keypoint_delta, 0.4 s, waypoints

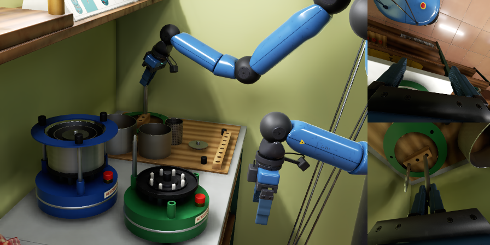R -126 510 1747, -41 88 23, -49 0 -87, 11. L 225 619 1022, -6 100 0, -8 0 -100, 94. Base. Camera 719, 2 36 93, 100 -5 0

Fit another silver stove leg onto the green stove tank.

R528454371478499467499499483 L500500499501500501501500501 B500500500
